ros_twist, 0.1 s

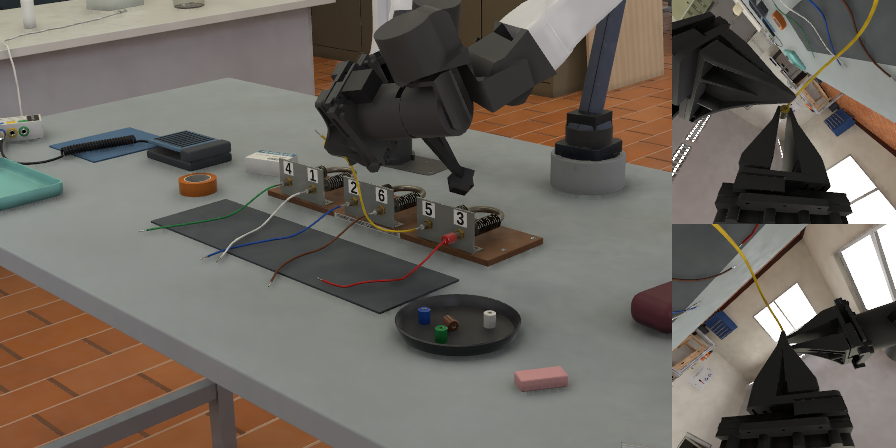R 410 -56 947, 99 -3 -16, 9 90 42, 0. L 432 -62 966, 1 -98 -19, 80 12 -59, 11. Camera 1302 758 1293, -68 -65 -33, -68 73 -4

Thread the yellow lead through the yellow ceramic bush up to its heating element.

right_twist: {linear: {x: 0.001, y: -0.002, z: 0.004}, angular: {x: 0.00, y: 0.00, z: 0.00}}
right_gripper: {position: 0.000}
left_twist: {linear: {x: 0.000, y: -0.001, z: 0.004}, angular: {x: -0.02, y: -0.02, z: -0.01}}
left_gripper: {position: 0.007}
